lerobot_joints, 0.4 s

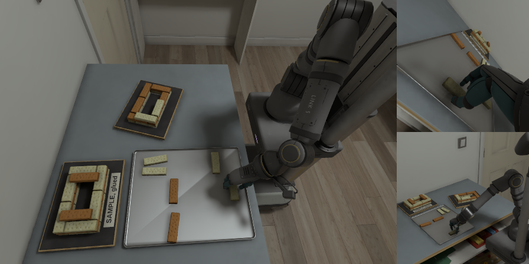R joints -58 13 8 119 -55 46 105, 315 324 20, 2 0 -100, 100 -2 2, 18, tips 12 18 104, 13 61 105, 6 37 62. Torso joints 469. Base. Camera 472 525 631, -9 -54 -83, -100 7 6
{"j1.pos": -57.8, "j2.pos": 12.8, "j3.pos": 7.7, "j4.pos": 119.2, "j5.pos": -55.0, "j6.pos": 45.8, "j7.pos": 105.1, "grip.pos": 23, "thumb_x.pos": 12.5, "thumb_y.pos": 17.9, "thumb_z.pos": 104.1, "index_x.pos": 12.6, "index_y.pos": 61.0, "index_z.pos": 105.2, "middle_x.pos": 5.5, "middle_y.pos": 36.6, "middle_z.pos": 61.9, "t1.pos": 469.2, "forward.pos": 0.0, "left.pos": 0.0, "turn_left.pos": 0.0}

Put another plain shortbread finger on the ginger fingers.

{"j1.pos": -57.8, "j2.pos": 13.1, "j3.pos": 7.6, "j4.pos": 119.3, "j5.pos": -55.4, "j6.pos": 45.4, "j7.pos": 105.7, "grip.pos": 17, "thumb_x.pos": 12.5, "thumb_y.pos": 21.9, "thumb_z.pos": 104.1, "index_x.pos": 12.6, "index_y.pos": 56.0, "index_z.pos": 105.2, "middle_x.pos": 5.5, "middle_y.pos": 36.7, "middle_z.pos": 62.0, "t1.pos": 469.2, "forward.pos": 0.0, "left.pos": 0.0, "turn_left.pos": 0.0}
